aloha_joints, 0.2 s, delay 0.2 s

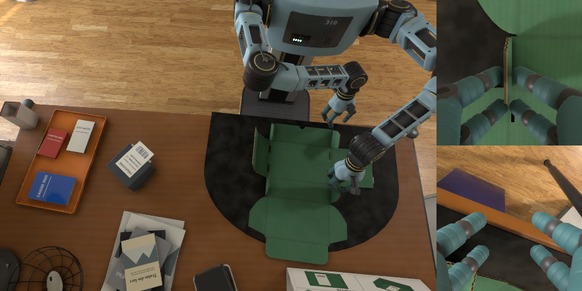R joints 95 -7 -99 100 -101 77 170, 329 149 24, 21 12 -97, -50 87 0, 41, tips 19 -29 131, 19 29 131, -19 29 131, -19 -29 131. L joints 111 27 -120 82 -80 63 -38, 593 141 57, 26 0 -97, 0 -100 0, 5, tips 19 10 131, 19 -11 131, -19 -9 131, -19 8 131. Torso joints 589. Base. Camera 835 -219 980, -34 -6 -94, -13 99 -2
[1.931, 0.468, -2.097, 1.434, -1.403, 1.107, -0.670, 0.04, 0.019, 0.010, 0.131, 0.019, -0.011, 0.131, -0.019, -0.009, 0.131, -0.019, 0.008, 0.131, 1.653, -0.127, -1.723, 1.745, -1.765, 1.348, 2.960, 0.37, 0.019, -0.029, 0.131, 0.019, 0.029, 0.131, -0.019, 0.029, 0.131, -0.019, -0.029, 0.131, 0.589, 0.000, 0.000, 0.000]

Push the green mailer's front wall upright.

[1.931, 0.468, -2.096, 1.434, -1.403, 1.108, -0.670, 0.00, 0.019, -0.008, 0.123, 0.019, 0.014, 0.117, -0.019, 0.018, 0.116, -0.019, -0.018, 0.116, 1.653, -0.125, -1.723, 1.735, -1.763, 1.347, 2.948, 0.37, 0.019, -0.029, 0.130, 0.019, 0.029, 0.131, -0.019, 0.029, 0.131, -0.019, -0.029, 0.131, 0.589, 0.000, 0.000, 0.000]
